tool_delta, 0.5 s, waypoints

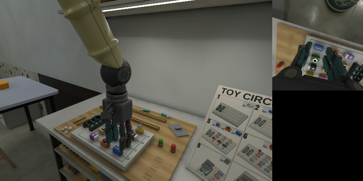R -56 323 390, 0 100 -1, -82 0 57, 46. Camera 1213, 0 35 94, 100 -1 0

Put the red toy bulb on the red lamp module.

R435432468500500499496
